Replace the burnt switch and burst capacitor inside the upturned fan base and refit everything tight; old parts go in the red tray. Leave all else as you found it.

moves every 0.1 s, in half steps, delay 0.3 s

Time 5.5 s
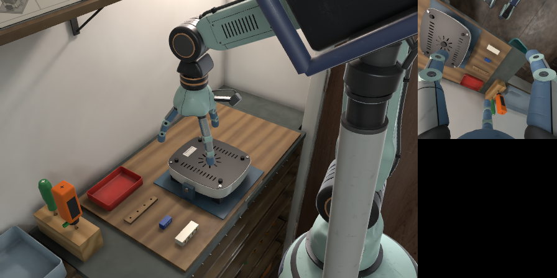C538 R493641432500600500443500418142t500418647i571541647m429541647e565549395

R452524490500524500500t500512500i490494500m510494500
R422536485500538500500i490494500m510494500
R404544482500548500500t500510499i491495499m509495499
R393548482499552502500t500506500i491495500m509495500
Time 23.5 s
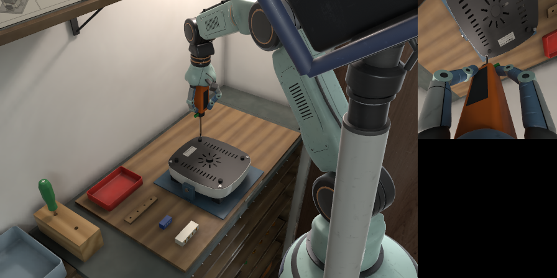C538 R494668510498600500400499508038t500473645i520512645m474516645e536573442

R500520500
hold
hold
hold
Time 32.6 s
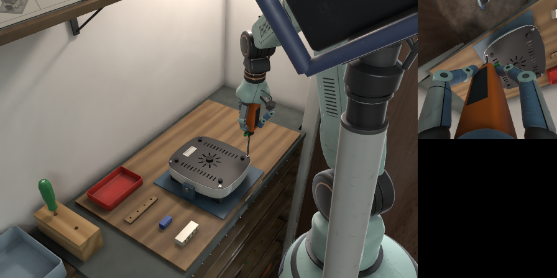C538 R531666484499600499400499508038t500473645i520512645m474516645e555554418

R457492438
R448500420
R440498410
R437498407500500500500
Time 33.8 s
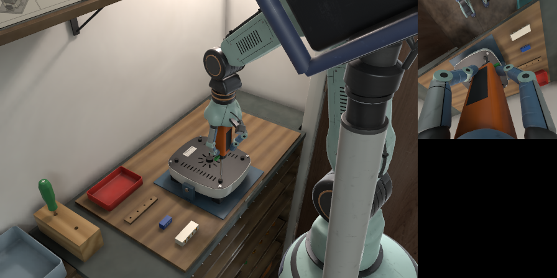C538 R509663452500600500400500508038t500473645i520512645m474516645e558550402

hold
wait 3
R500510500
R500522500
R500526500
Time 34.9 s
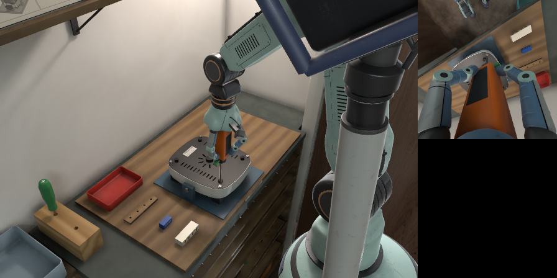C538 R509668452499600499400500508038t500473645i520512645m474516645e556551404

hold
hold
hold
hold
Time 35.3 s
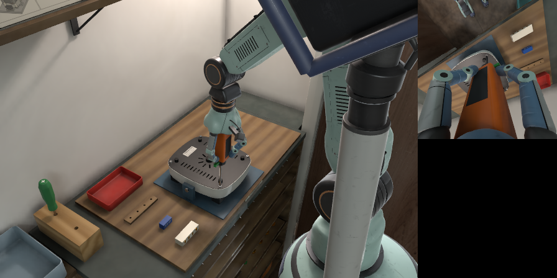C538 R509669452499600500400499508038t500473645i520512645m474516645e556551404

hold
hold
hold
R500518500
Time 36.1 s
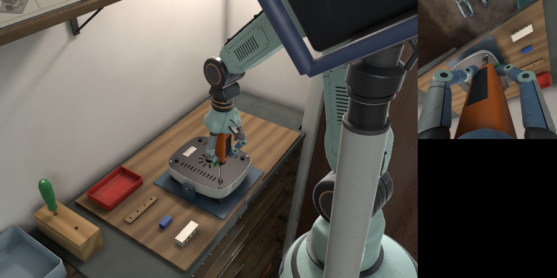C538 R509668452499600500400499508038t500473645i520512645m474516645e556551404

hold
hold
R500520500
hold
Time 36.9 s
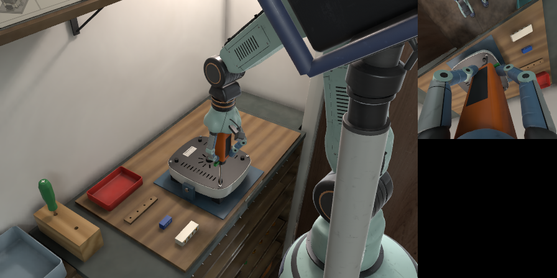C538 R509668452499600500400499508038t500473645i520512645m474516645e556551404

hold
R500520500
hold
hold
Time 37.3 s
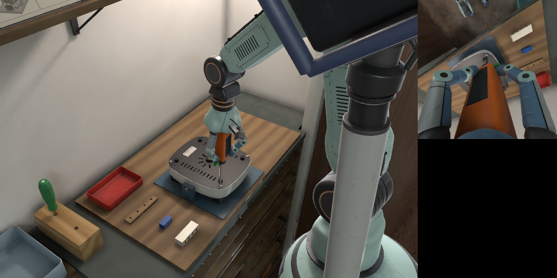C538 R509668452499600500400499508038t500473645i520512645m474516645e556551404

hold
hold
hold
hold
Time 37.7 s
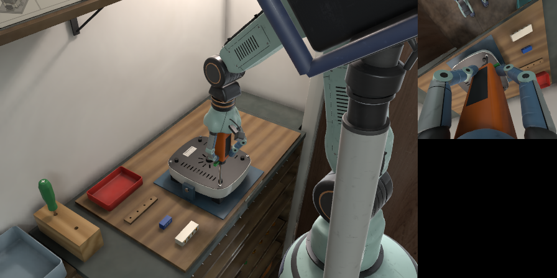C538 R509668452499600500400499508038t500473645i520512645m474516645e556551404

hold
R502514501
R502508501
R500504500
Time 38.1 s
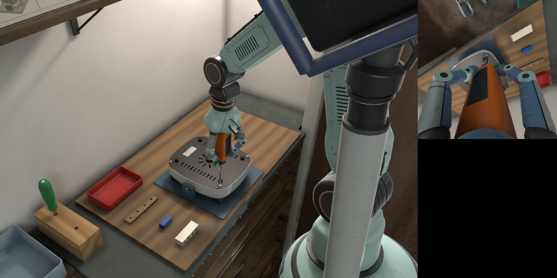C538 R509668452499600500400499508038t500473645i520512645m474516645e556551404

R500500500
R502494501
R503484499
R501468498
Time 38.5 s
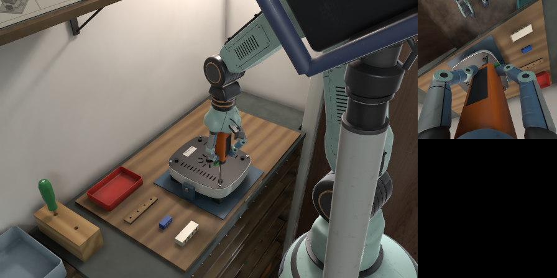C538 R509668452499600499400499508038t500473645i520512645m474516645e556551404

R496460499
R484470496
R467486491
R435496485
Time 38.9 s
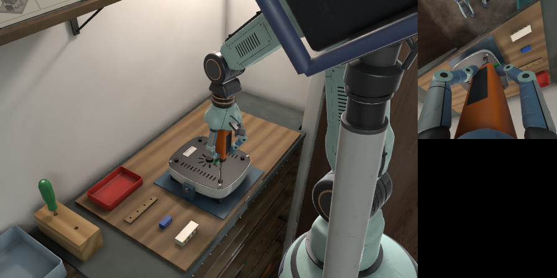C538 R509663452499600499400499508038t500473645i520512645m474516645e559550401

R405498478
R386500473
R380500473
R376500471
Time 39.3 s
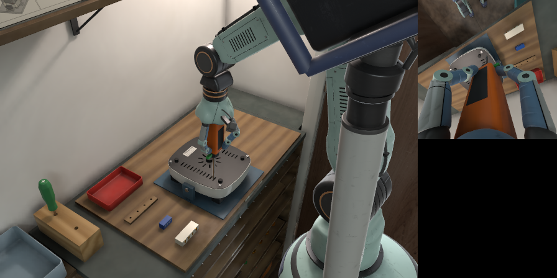C538 R499660450500600500400500508038t500473645i520512645m474516645e553551404

R376498471
R375500469
R375500469
R376500471
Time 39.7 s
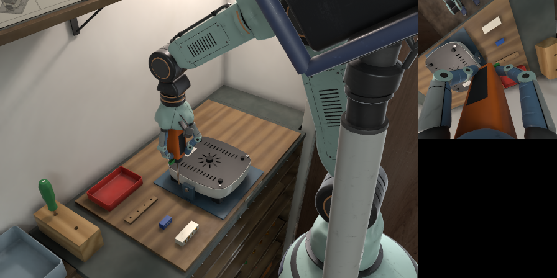C538 R473660444501600500400501508038t500473645i520512645m474516645e538557409

R380500471499500504500
R387506465
R396512460
R410518455
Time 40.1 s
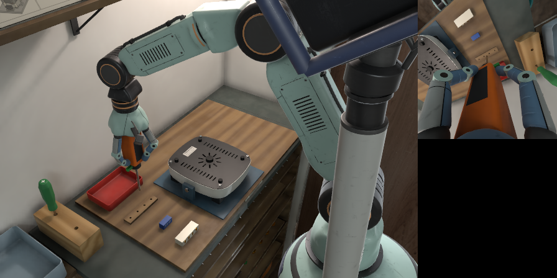C538 R446660438501600500400501508038t500473645i520512645m474516645e520567411

R424522451
R435526451
R445526453
R458522460
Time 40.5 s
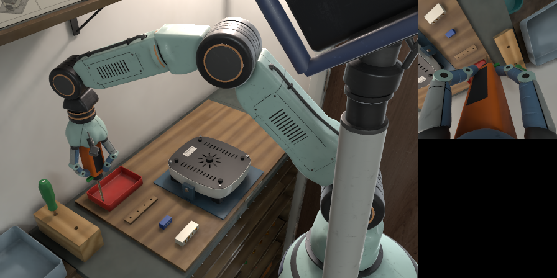C538 R425664429500600499400500508038t500473645i520512645m474516645e505580409

R470518467
R481510482
R492504493
R499500497
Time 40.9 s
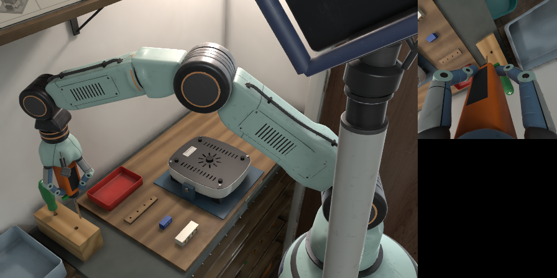C538 R414669420500600500400500508038t500473645i520512645m474516645e497588406

hold
hold
hold
hold
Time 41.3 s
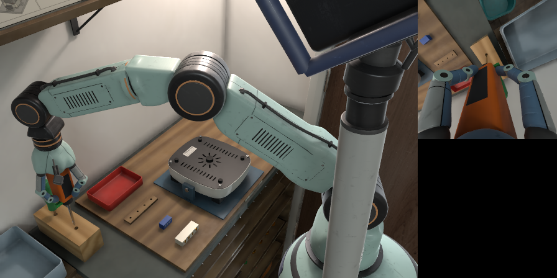C538 R412670418499600499400499508038t500473645i520512645m474516645e496589405

hold
R500498500
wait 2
R501510503500502500500
R502524505
R501530503
R500528500
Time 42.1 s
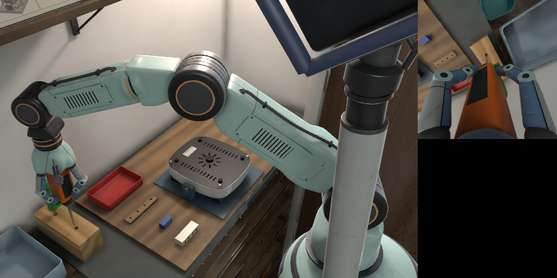C538 R412671418499600499400499509038t500473645i520512645m474516645e496589405

R500532500
R502538501
R502540501
R500538500
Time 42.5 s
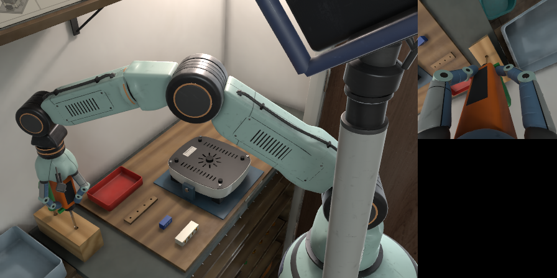C538 R412678419499600499400499509038t500473645i520512645m474516645e495591406

R500534500
R500530500
R500518500
hold
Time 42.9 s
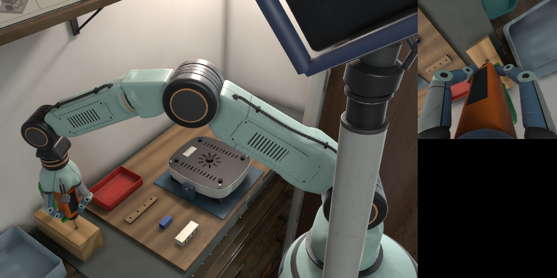C538 R412687419499600499400499509038t500473645i520512645m474516645e493594406

hold
hold
hold
R501500498t500530484i465480474m537478476
R500498500t500511496i486492494m514491495
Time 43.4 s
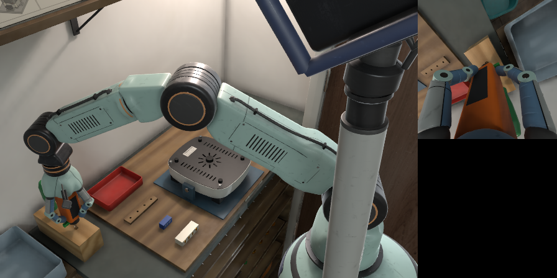C538 R412690419499600499400499509039t500473645i521512645m474516645e492596406

Rt500499500i501500500m499500500
Rt500497500i502501500m498501500
Rt500496500i503502500m497502500
Rt500484500i517510500m487507500
Rt500484500i517510500m486507500
Rt500491500i512507500m492504500
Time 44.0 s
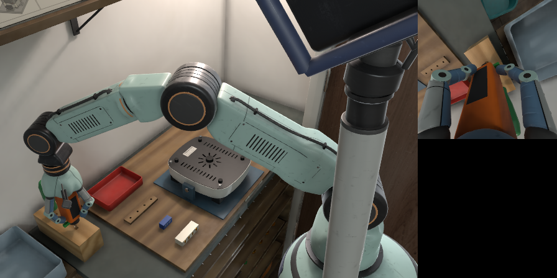C538 R412689419499600499400499509046t500468646i523513646m471518646e493595406

Rm498500500
hold
hold
hold
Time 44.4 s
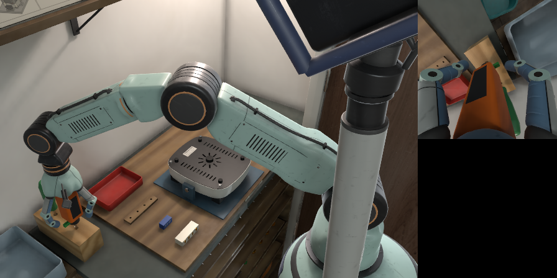C538 R412689419499600499400499509075t500455646i539522646m460523646e493595406

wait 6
R500496500
R500472500
R500444500
R503422499
R503414499
R500414500
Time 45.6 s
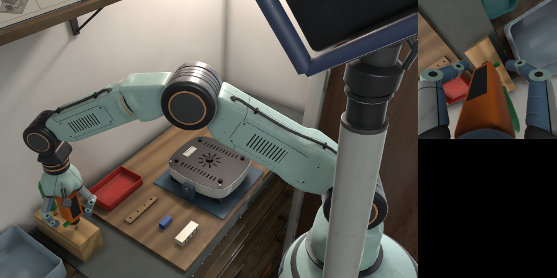C538 R412685419499600499400499509075t500455646i539523646m460523646e494593406

R502418501
R517434507
R533454515
R554476527
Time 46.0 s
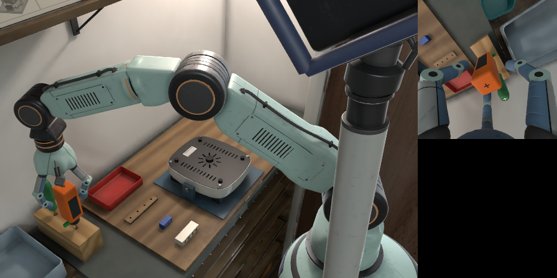C538 R412667419499600499400499509075t500455646i539523646m460523646e498588405

R572490536
R585496541
R588496543
R590496544
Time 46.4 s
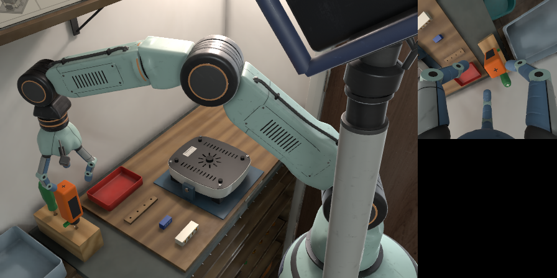C538 R421659423499600499400499509075t500455646i539523646m460523646e507577407

R588498543
R576498536
R558498529
R530498516
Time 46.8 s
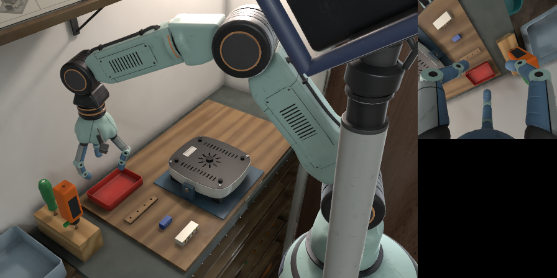C538 R440658432498600499400498509075t500455646i539523646m460523646e521566409

hold
R500500500
hold
hold
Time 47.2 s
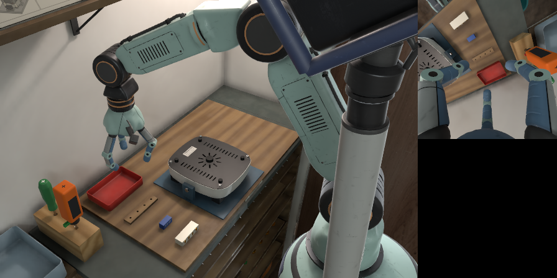C538 R451658437499600499400499509075t500455646i539523646m460523646e527562410

B499498500
B499494500
B500489500
B500485500
B500481500
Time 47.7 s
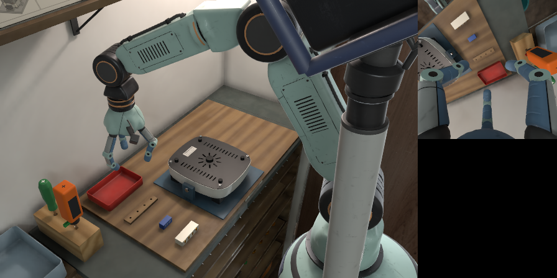C538 R451658437499600499400499509075t500455646i539523646m460523646e527563410

B500477500
B499474500
B499471500
B499468501
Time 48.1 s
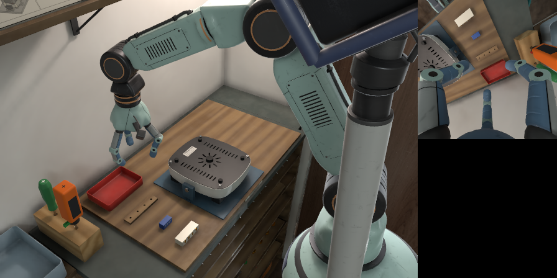C538 R455658443499600499400499509075t500455646i539523646m460523646e532563417

B499466501
B499464500
B500463500
B500462500
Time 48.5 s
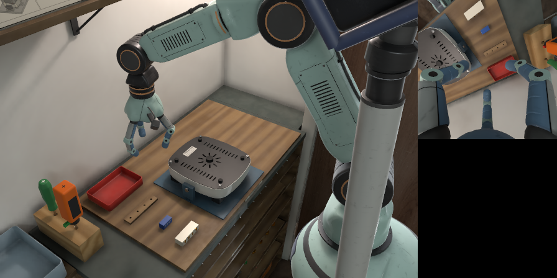C538 R463658453499600499400499509075t500455646i539523646m460523646e540563427

B499462500
B499462500
B499463501
B499464501
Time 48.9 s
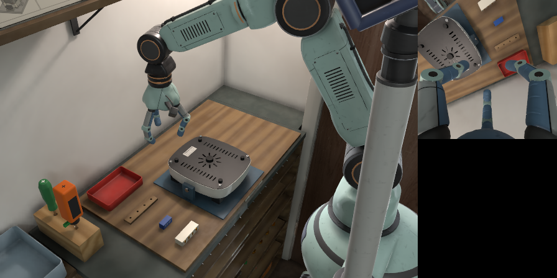C538 R472658466499600499400499509075t500455646i539523646m460523646e550563441

B499466500
B499469500
B500471500
B500473500
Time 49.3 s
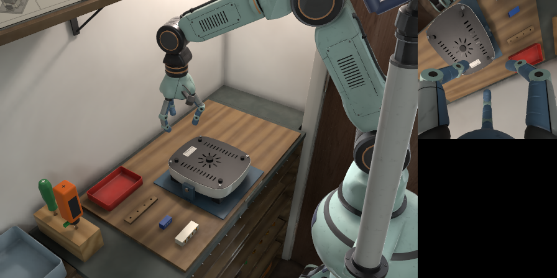C538 R482658479499600499400499509075t500455646i539523646m460523646e559563453

B500477500
B499481500
B499485500
B500490500
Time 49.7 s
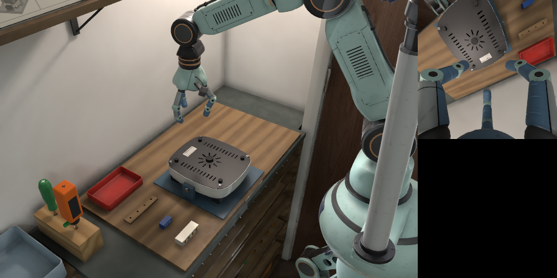C538 R489658489499600499400499509075t500455646i539523646m460523646e565563463

B500494500
hold
hold
hold
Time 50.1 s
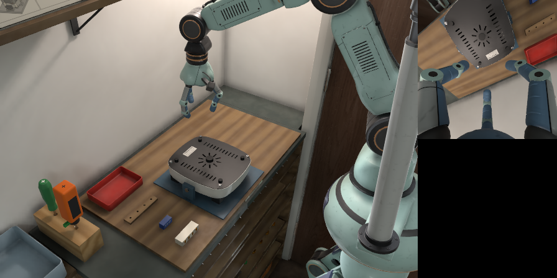C538 R492658493499600499400499509075t500455646i539523646m460523646e568563466

Rt500497501i503502501m498502501
Rt500486504i512507503m489507503
Rt500476503i522513502m478513502
Rt500473500i526515499m474515499
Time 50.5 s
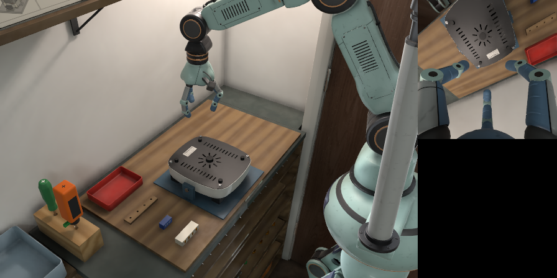C538 R492658493499600499400499509075t500455646i539523646m460523646e568563467

Rt500478497i520511497m480511497
Rt500487497
hold
hold
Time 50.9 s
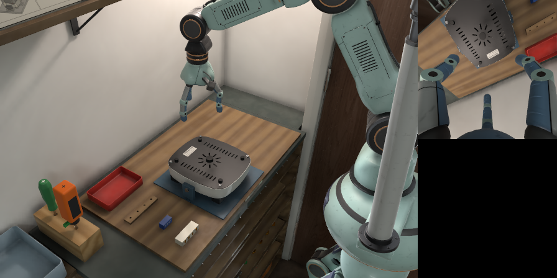C538 R492658493499600499400499509131t500427649i564537648m436537648e568563467

hold
R509522488500486500500t500502500i498499500m503499500
R518548477500470500500t500513500i489494500m511494500
R525574464502454501500m511494500
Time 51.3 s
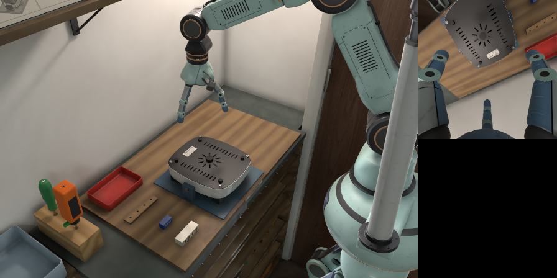C538 R492658493499600499400499509142t500418646i571540647m429541646e568563467

R531590458503446499500t500510500i490495500m510494500
R529594460501448498500t500506500i490495500m510494500
R524586466500458500500t500505500i490494500m510494500
R516570481500474500500t500505500i490494500m510494500
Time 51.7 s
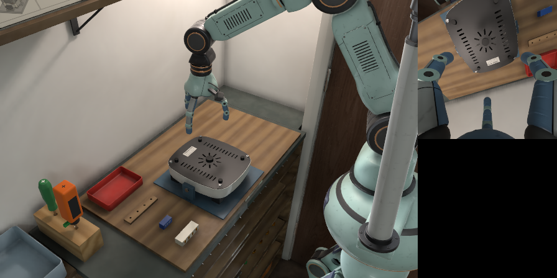C538 R497670488499600500402499483123t500430647i560535647m440535647e567563465

R507550492500490500500t500507500i490494500m510494500
R501530498t500508500i490494500m510494500
R500514500500500500500t500509499i490494498m510494497
Rt500509500i490494494m510494493
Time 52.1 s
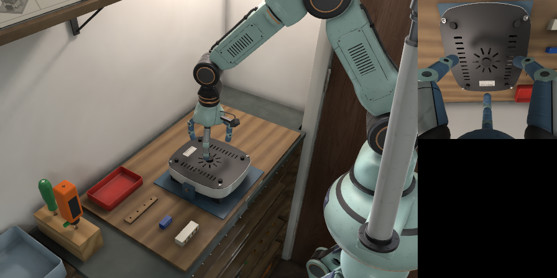C538 R501687482500600500409500458100t500437647i548528647m452528647e562566465

Rt500509500i490494490m511494489
Rt500508500i489494488m511494489
Rt500512494i490494492m509495493
Rt500512490i497498496m503498497
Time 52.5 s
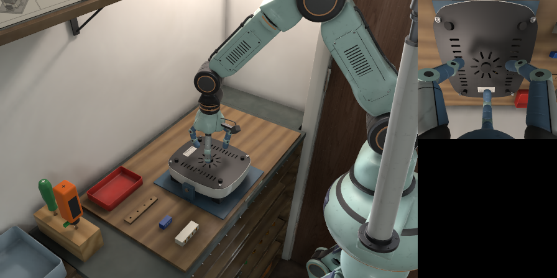C538 R501690482500600500410500457076t500447646i537521644m464521644e561567466

Rt500512488i498499499m503498499
Rt500511492i498499500
Rt500507499i494497498m505497498
Rt500508499i483490490m516491490
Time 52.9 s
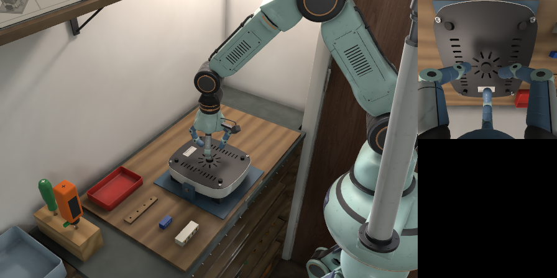C538 R501690482500600500410500457048t500462641i525515633m475515633e561567466

Rt500496501i501500500m499500500
Rt500498498i505503503m495503503
Rt500500498
hold
